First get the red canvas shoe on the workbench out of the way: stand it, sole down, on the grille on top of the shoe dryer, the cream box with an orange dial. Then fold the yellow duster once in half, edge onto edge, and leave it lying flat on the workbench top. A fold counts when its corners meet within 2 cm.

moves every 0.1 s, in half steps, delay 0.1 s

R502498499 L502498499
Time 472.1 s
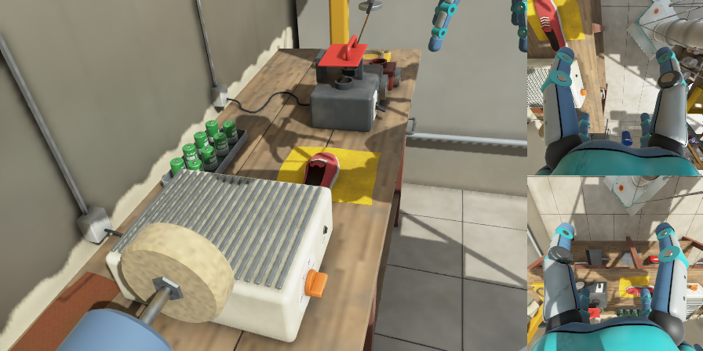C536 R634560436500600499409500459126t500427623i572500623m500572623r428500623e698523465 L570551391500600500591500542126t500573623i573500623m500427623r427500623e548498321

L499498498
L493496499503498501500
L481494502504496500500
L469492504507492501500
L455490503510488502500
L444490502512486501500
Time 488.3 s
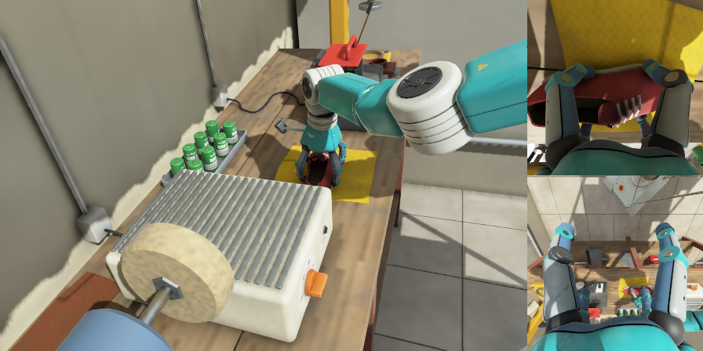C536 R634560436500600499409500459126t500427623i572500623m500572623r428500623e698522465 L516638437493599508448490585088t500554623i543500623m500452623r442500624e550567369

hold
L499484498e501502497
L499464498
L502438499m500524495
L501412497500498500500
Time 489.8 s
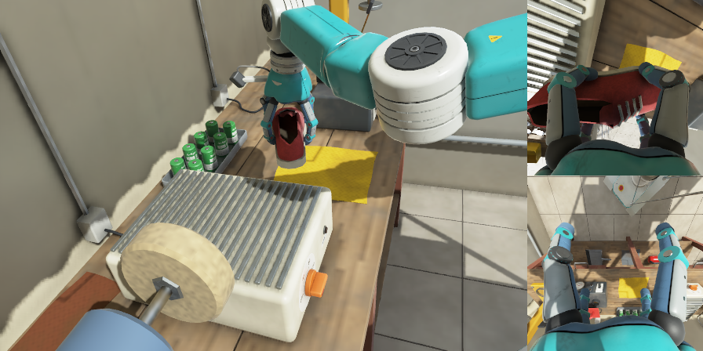C536 R634560436500600499409500459126t500427623i572500623m500572623r428500623e698522465 L499598414491599506428490568080t500550624i540500623m500456623r448500625e538549348

L438498414498474501500
L438496414498472501500i479499495m501523495r522499498
L439496416500472500500i479499495m501523495r522499498
L439496416500472500500i479499495m501523495r522499498
L444508423498476501500i479499495m501523495r522498498
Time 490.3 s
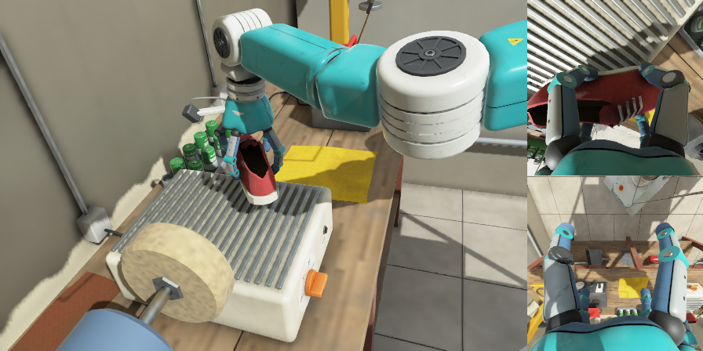C536 R634560436500600499409500459126t500427623i572500623m500572623r428500623e698522465 L482598391490599503412490547080t500550624i539500623m500456623r448500624e537546338

L451524433498480501500i479499495m501523495r522498498
L467534454500486500500i479498495m501523495r522498498
L484534479500492500500i479498495m502523495r522498498
L497522493i480498495m502523495r522498498
Li480498496m502523495r522498498
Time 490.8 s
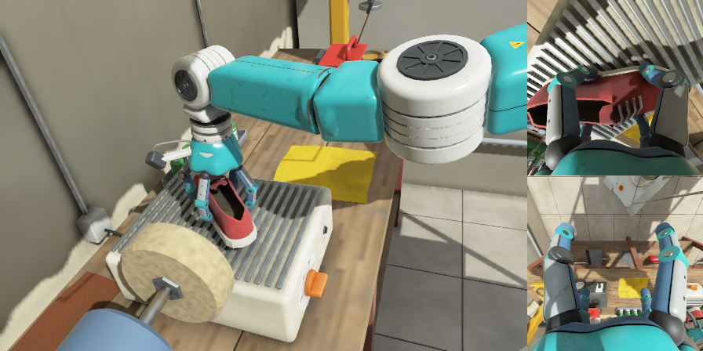C536 R634560436500600499409500459126t500427623i572500623m500572623r428500623e698522465 L471605376490600501406490532080t500550624i539500623m500456623r448500624e537547337

Li480498496m502523495r522498498
L502496499i479498496m502523495r521498498
Li479498495m502523495r521498498
L502498499i479498495m502523495r521498498
L502502499i479498495m502523495r522498498
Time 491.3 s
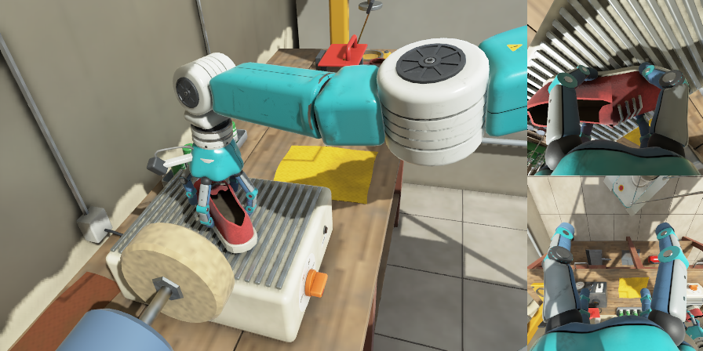C536 R634560436500600499409500459126t500427623i572500623m500572623r428500623e698522465 L471606376490599501406490532080t500550624i539500623m500456623r448500624e537548338

L502506499i479498495m502523495r521498498
L499506498i479498495m502523495r521498498
L499506498i479498495m502523495r521498498
L502508499i479498495m502523495r521497498
L502494499i479498495m503523495r521497499
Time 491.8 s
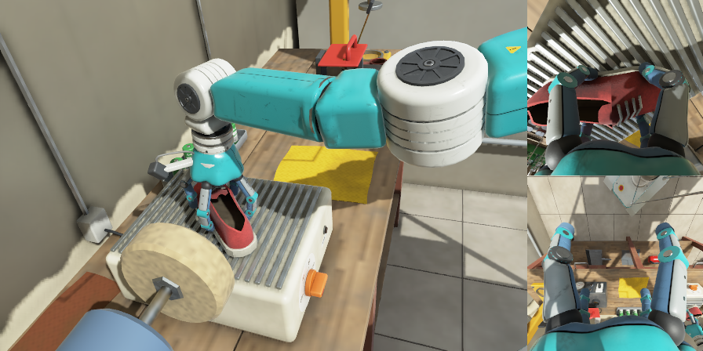C536 R634560436500600499409500459126t500427623i572500623m500572623r428500623e698522465 L471608376489599501406490532080t500549624i540500623m500456623r448500624e538549338

L502494499i479497495m503523495r521497499
Li479497495m503523495r521497499
Li479497495m503523495r521497499
Li479497495m503523495r521497499
Li480497495m503523495r521497499
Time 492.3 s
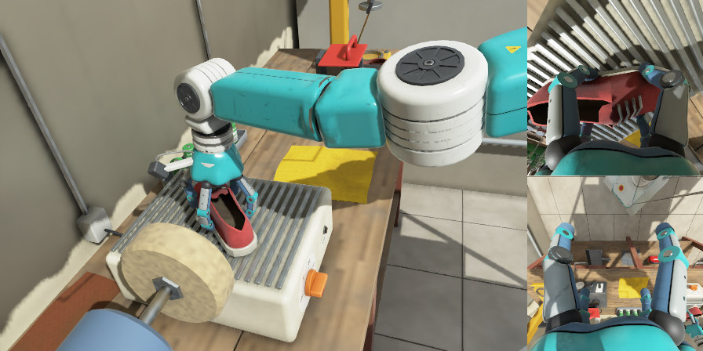C536 R634560436500600499409500459126t500427623i572500623m500572623r428500623e698522465 L471608376490599501406490532080t500549624i539500623m500456623r448500624e538549338

L502498499500500500500t500492500i486498498m502515498r514498500
Lt500498500i497500500m500504500r503500500
Lt500501500i501500500m500499500r499500500
Lt500502500i502500500m500498500r498500500
Lt500502500i502500500m500498500r498500501
Lt500504500i506500500m500494500r496500500
Lt500513500i523500499m500482500r487500500
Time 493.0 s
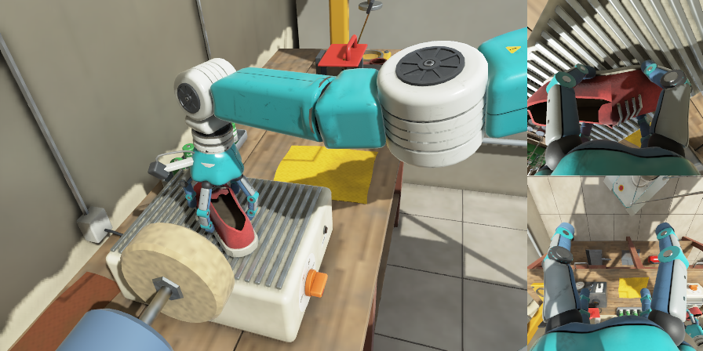C536 R634560436500600499409500459126t500427623i572500623m500572623r428500623e698522465 L471608376490599501406490532087t500553624i543500624m500453623r444500624e538549338

Lt500523497i534500496m500471497r485500499
Lt500516499i526500498m500479499r488500499
Lt500506500i511500499m500490499r494500499
Li500500501m500500501r498500500
Lt500500501
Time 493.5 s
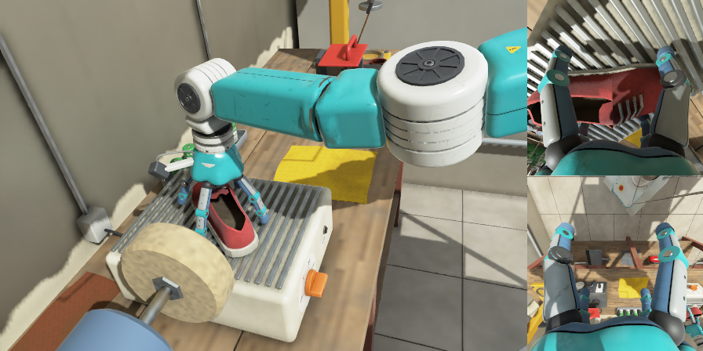C536 R634560436500600499409500459126t500427623i572500623m500572623r428500623e698522465 L471608376490599501406490532126t500574623i575500622m500425622r427500623e538549338

L501494497t500495500i494500501m500505500r505500500
L501478497t500488500i487500500m500512500r513500500
L502458499i488500500m500511500
L511438508t500491499i489500499m500511499r510500499
L524430522t500494500i489500500m500511500r511500500
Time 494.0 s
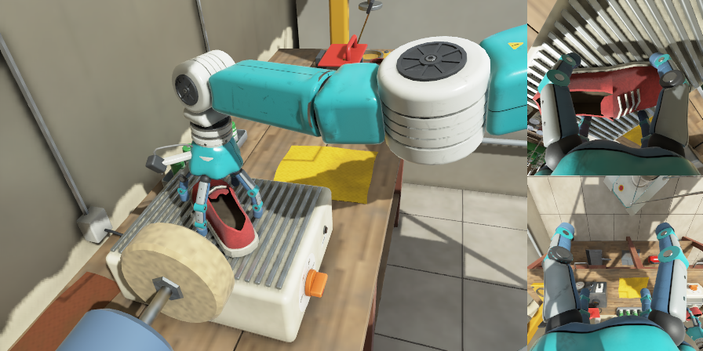C536 R634560436500600499409500459126t500427623i572500623m500572623r428500623e698522465 L471604376490599501406490532112t500563624i562500623m500437624r438500624e537547337

L544452546499500498500t500494500i488500500m500511500r512500500
L562480566500500496500t500494500i488500500m500512500r512500500
L569496576500500496500t500494500i489500500m500511500r511500500
L569498576t500493500i495500500m500505500r505500500
L571496575500500496500t500492500i496500500m500505500r505500500
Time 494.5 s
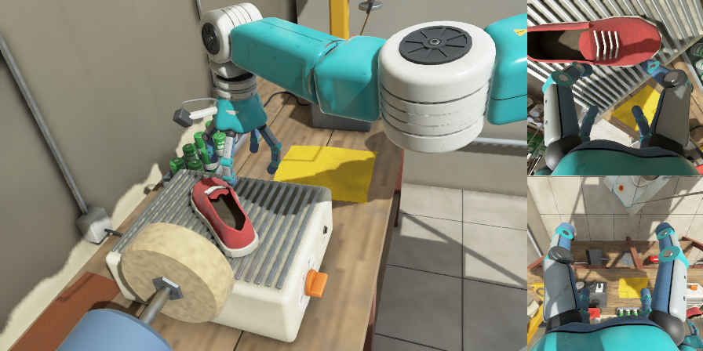C536 R634560436500600499409500459126t500427623i572500623m500572623r428500623e698522465 L483594391492600501406492532086t500553623i546500623m500453623r454500623e537544337

L571496577t500491500
L570496578500500496500t500501500i494500500m500506500r506500500
L569498576t500494499i485500498m500515498r514500498e507522552
L571498575500500496500t500498500i498500500m500503500r502500500
L568498574t500490498i493500498m500508498r507500498
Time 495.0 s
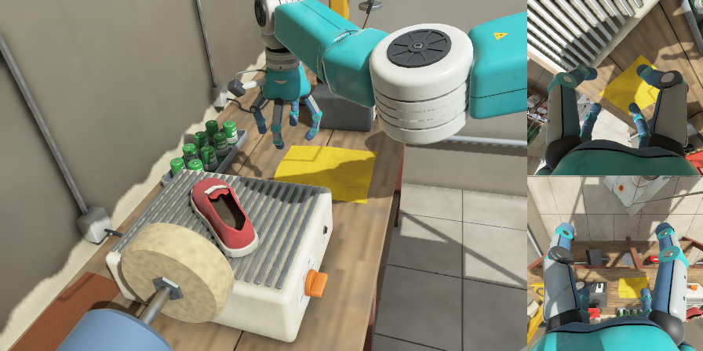C536 R634560436500600499409500459126t500427623i572500623m500572623r428500623e698522465 L502595412495600500405495532070t500545623i538500623m500462623r462500623e538548348

L569504576500500496500t500499500i507500501m500493501r493500501
L568516574
L563534568i507500501r493500501
L554554559501500497500m500496500
L544572546
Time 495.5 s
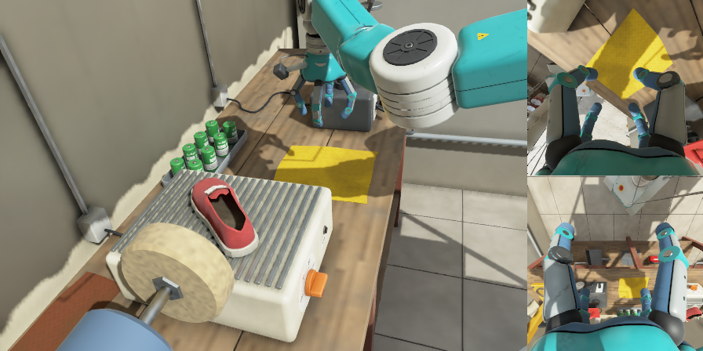C536 R634560436500600499409500459126t500427623i572500623m500572623r428500623e698522465 L521599433498600500405498532067t500541623i540500623m500460624r460500623e542554364

L530586530499498498500
L517596517
L508598507502500499500
L503592501
L500582500
